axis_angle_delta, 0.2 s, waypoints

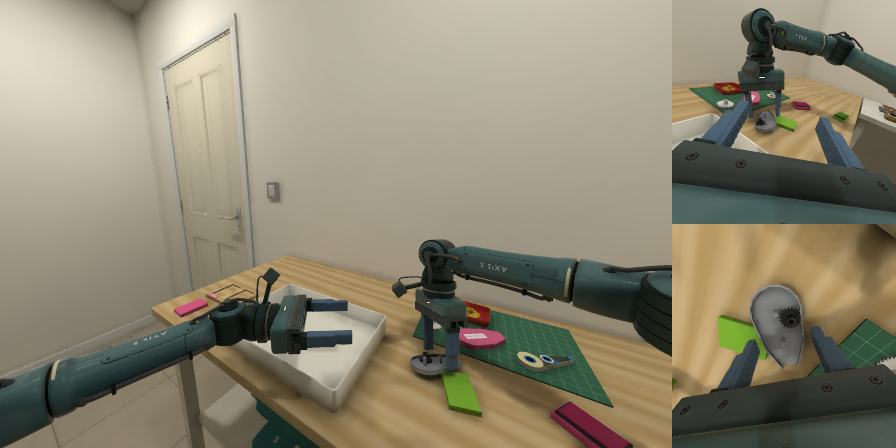R 502 -283 30, -23 3 -97, 97 6 -22, 66. L 490 -74 135, -10 -99 1, -99 10 1, 85. Base. Camera 122 -12 390, 97 -13 -19, -13 -99 0

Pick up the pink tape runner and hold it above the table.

right position: -0.3 0.0 -0.7
left position: 0.0 0.0 0.0
base: 0.0 0.0 0.0
